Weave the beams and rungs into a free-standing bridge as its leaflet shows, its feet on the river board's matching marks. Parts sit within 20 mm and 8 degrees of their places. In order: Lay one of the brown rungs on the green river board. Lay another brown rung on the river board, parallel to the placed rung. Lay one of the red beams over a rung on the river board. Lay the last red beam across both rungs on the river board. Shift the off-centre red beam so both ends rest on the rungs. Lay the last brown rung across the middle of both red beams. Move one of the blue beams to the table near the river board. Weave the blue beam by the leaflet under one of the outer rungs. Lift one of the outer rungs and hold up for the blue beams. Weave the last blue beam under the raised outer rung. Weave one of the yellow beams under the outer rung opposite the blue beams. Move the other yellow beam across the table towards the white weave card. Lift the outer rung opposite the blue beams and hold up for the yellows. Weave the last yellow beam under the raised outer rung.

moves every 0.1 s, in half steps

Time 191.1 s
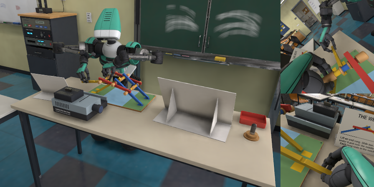C525 R403663661537591483458500409009t515534624i524558625m506558625r490543556l478542551e327620743 L447642632483598509588519456016t515470624i524439625m506439625r490457556l478458551e535616669

R527502486490500488500
R546508480488500483500
R555510474489500481500
R563510471489500481500e523524458
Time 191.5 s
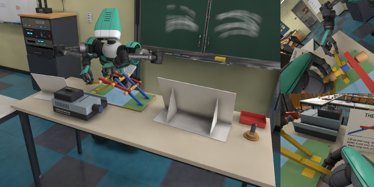C525 R413665656547585477458498409009t515534624i524558625m506558625r490543556l478542551e329624738 L447642632483598509588519456016t515470624i524439625m506439625r490457556l478458551e535616669

R561508472490500479500t502515495i498492497m500493497e524522461
R557504475490500479500t502517494i498491497
R554498477490500479500t502519493i498490496m500492496
R551496478488500479500t502516495i498492497m500493498
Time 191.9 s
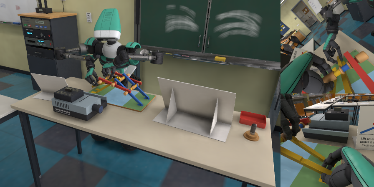C525 R425665651558576471457498410009t515534624i524557625m506558625r490543556l478542551e333629731 L447642632483598509588519456016t515470624i524439625m506439625r490457556l478458551e535617669

R551498478490500479500t501513496i498493497m500495498
R546498478492502480500t501514495m500494497e523526476
R544494479493500483500t501513496m499494498e525520477
R537496483493500488500e523518480
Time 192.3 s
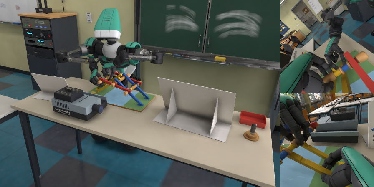C525 R435664646567567467457499410009t515534624i523558625m506558625r490543556l478542551e338634726 L447642632483598509588519456016t515470624i524439625m506439625r490457556l478458551e535617669

R534496486494500490500e520518481
R521498493
R508498497
hold
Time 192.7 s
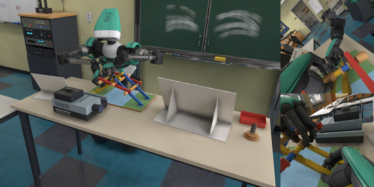C525 R438664644569564466457498410009t515534624i523558625m506558625r490543556l478542551e341636723 L447642632483598509588520456016t515470624i524439625m506439625r490457556l478458551e535617669

hold
hold
R502498501502500501500
R502496501503502504500
R503494499504502506500
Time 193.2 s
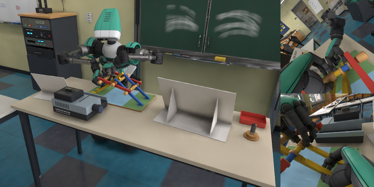C525 R438663644568565466457499410009t515534624i523558625m506558625r490543556l478542551e341636723 L447642632483598509588519456016t515470624i524439625m506439625r490457556l478458551e535617669

R505496498503502508500
R508502497
R508510497501500503500
hold
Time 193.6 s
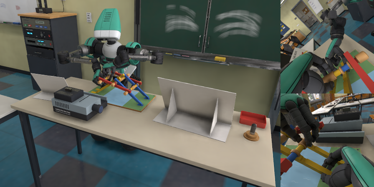C525 R440664644565568466456498410009t515534624i523558625m506558625r490543556l478542551e343635721 L447642632483598509588520456016t515470624i524439625m506439625r490457556l478458551e535617669

R502502501
hold
hold
hold
Rt501507498i500497499m500497498
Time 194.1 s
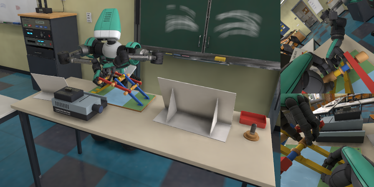C525 R440665644565568467456498410009t515533624i523558625m506558625r490543556l478542551e343635721 L447642632483598509588519456016t515470624i524439625m506439625r490457556l478458551e535617669

Rt501500500i500499500m500499500
Rt500499500i500501500m500501500
Rt500499500i500502500m500502500
Rt500499500i500502500m500503500
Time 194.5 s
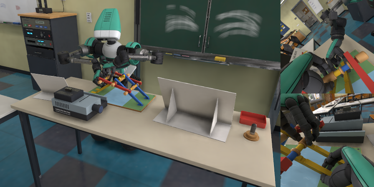C525 R440664644565568467456498410014t515531624i524560625m506560625r490543556l478542551e343635721 L447642632483598509588519456016t515470624i524439625m506439625r490457556l478458551e535617669

Rt500498500i500503500m500503500
Rt500493500i500507500m500508500r500499502l500499503
Rt500495500i500507500r500498506
Rr500500505l501498506
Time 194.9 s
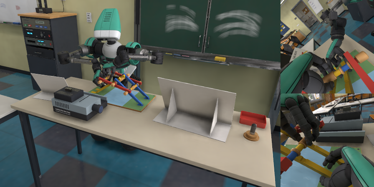C525 R440664644565568467456498410026t515526624i524567625m506567625r490541560l478541554e343635721 L447642632483598509588519456016t515470624i524439625m506439625r490457556l478458551e535617669

Rt500499500r500499503
Rr500500502l500500503
Rr500500502l500500502
R494490504r500500502
R485472508r500500502
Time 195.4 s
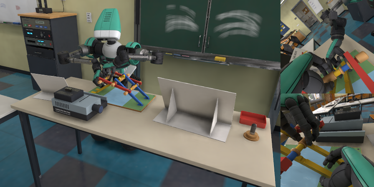C525 R439664644565568467456498410028t515525624i524568625m506568625r490541564l478539559e343635721 L447642632483598509588520456016t515470624i524439625m506439625r490457556l478458551e535617669

R464458514l501500501e472472524
R439454515r500500501e455468545
R413464513r500499501e444474564
R395480509e440484577
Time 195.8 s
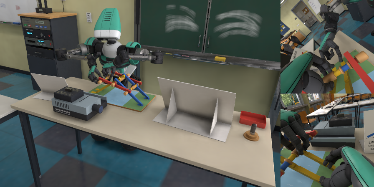C525 R428656646565568466456498410028t515525624i524568625m506568625r490541565l479539559e335629729 L447641632482598509588520456016t515470624i524439625m506439625r490457556l478458551e535616669

R387496507e442492585
R384498505e449492589
R386498506e457490586
R387498507e466490582
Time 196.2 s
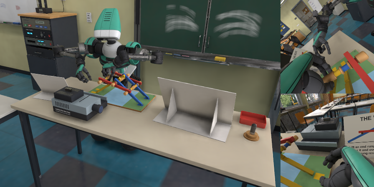C525 R406656647565568466456498410028t515525624i524568625m506568625r490540566l479539559e325628746 L447642632482598509588520456016t515470624i524439625m506439625r490457556l478458551e535617669

R401500507
R422498504
R453500501
hold
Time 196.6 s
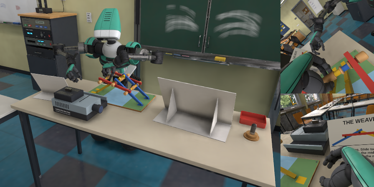C525 R389656648565568467456498410028t515525624i524568625m506568625r490540566l479539559e321627757 L447642632483598509588520456016t515470624i524439625m506439625r490457556l478458551e535616669

R497498501
hold
hold
R500500500 L496510504496500498500
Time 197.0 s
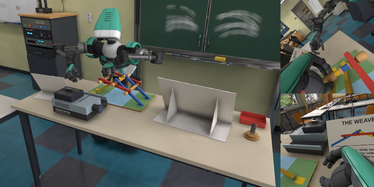C525 R389655648565568467456498410028t515525624i524568625m506568625r490540566l479539559e321627758 L447642632483598509588519456016t515470624i524439625m506439625r490457556l478458551e535616669

L490522506495498493500
L487534509492498489500
L485534508491498487500
L488534507493498488500
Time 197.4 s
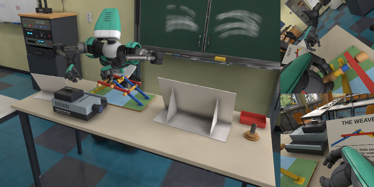C525 R389656648565568467456498410028t515525624i524568625m506568625r490540566l479539559e321627757 L444649633490599503590510457016t515470624i524439625m506439625r490457556l478458551e535617669

L488530505494498490500
L490526506495500491500
L493520505495500493500
L496518504496500494500
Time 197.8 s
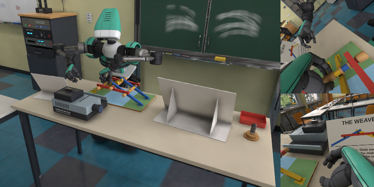C525 R389656648565568467456498410028t515525624i524568625m506568625r490540566l479539559e321627757 L443654634496600500590503457016t515470624i524439625m506439625r490457556l478458551e533617668

L496516504496500494500
hold
hold
hold
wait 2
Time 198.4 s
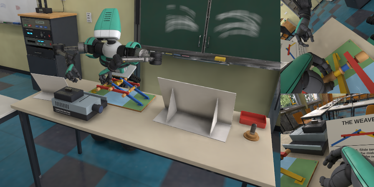C525 R389656648565568467456498410028t515525624i524568625m506568625r490540566l479539559e321627757 L442656634498600499590501457016t515470624i524439625m506439625r490457556l478458551e533617667

hold
Lt501481494i498509497
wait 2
Lt501490498i499505499m499505498
Lt501500500i501500500m500501500
Lt500501500i500499500m500499500
Lt500501500i500498500m500498500
Lt500501500i500498500m500498500
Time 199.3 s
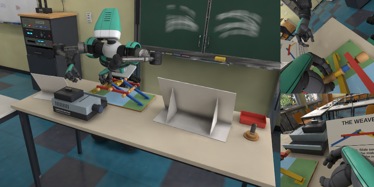C525 R389656648565568467456498410028t515525624i524568625m506568625r490540566l479539559e321627757 L442656634498600498590501457021t515473625i524437625m506437625r490457556l478458551e533617667

L500500500t500502500i500497500m500497500
Lt500506500i500492500m500492500r500502504l500502503
Lt500505500r500501503l500501503
Lr500502507l501503504
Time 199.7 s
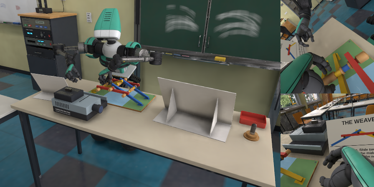C525 R389656648565568467456498410028t515525624i524568625m506568625r490540566l479539559e321627757 L442656634498600499590501457033t515478625i524430625m506429625r490458559l478459553e533617667

Li499498500r500501505l501501505
Lr500500504l500500503
Lr500500502l500499503
L499488502r500500502
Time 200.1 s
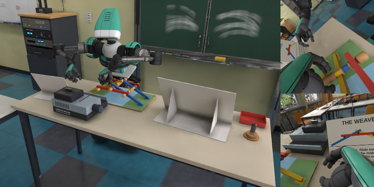C525 R389656648565568467456498410028t515525624i524568625m506568625r490540566l479539559e321627757 L442656634498600499590501457035t515478625i523428625m506429625r490459564l478460558e533617667

L499470502
L500444500l501501501e494478499
L500422500r500501501e491468500
L500404500
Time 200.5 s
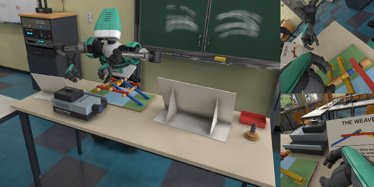C525 R389656648565568467456498410028t515525624i524568625m506568625r490540566l479539559e321627757 L442644634498600498590501457035t515478625i523428625m506429625r490460566l479461559e531614667

L500396500
L500396500
L498396499
L499410502e473464496
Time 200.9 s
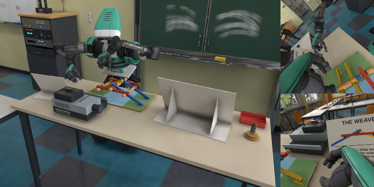C525 R389656648565568467456498410028t515525624i524568625m506568625r490540566l479539559e321627758 L442623634498600498590501457035t515478625i523428625m506429625r490460566l479461559e527608666

L499430502e479470498
L500458500e487480500
hold
L500496500
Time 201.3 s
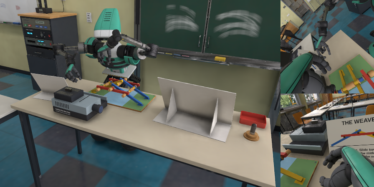C525 R389656648565568467456498410028t515525624i524568625m506568625r490540566l479539559e321627757 L442616634498600498590501457035t515478625i523428625m506429625r490460566l479461559e524603666

hold
hold
hold
hold
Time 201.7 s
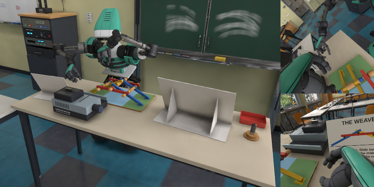C525 R389656648565568467456498410028t515525624i524568625m506568625r490540566l479539559e321627757 L442616634498600498590501457035t515478625i523428625m506429625r490460566l479461559e524603666

hold
hold
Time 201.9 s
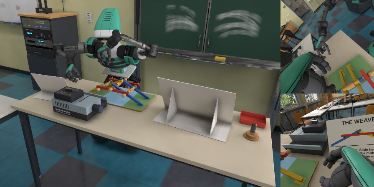C525 R389656648565568467456498410028t515525624i524568625m506568625r490540566l479539559e321627757 L442616634498600498590501457035t515478625i523428625m506429625r490460566l479461559e524603666

L500500500
hold
hold
L502500501
done
